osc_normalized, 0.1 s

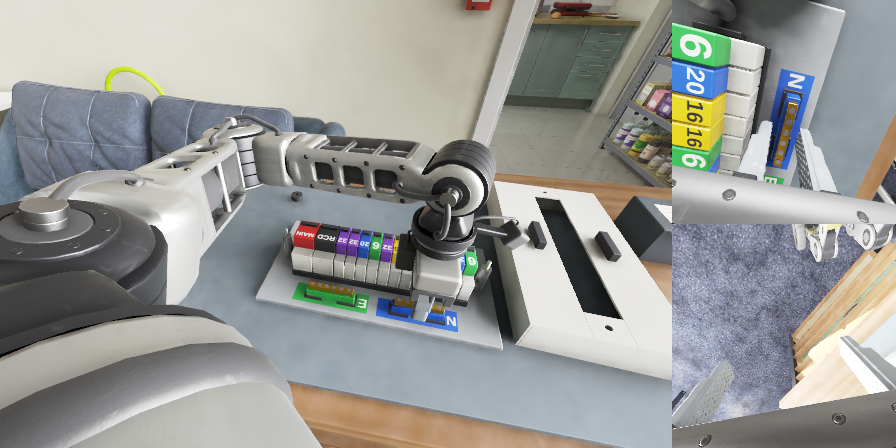R 298 -358 300, 0 0 -100, 0 100 0, 110. L 357 177 48, 0 0 -100, -82 -58 0, 26. Base. Head 49 40. Camera 96 64 412, 51 58 -64, 75 -66 0

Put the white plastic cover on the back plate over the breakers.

[0.000, 0.000, 0.000, 0.000, 0.000, 0.000, -1.00, 0.019, -0.004, 0.091, -0.001, 0.000, 0.033, 0.52, 0.000, 0.000, 0.000, 0.000, 0.000]
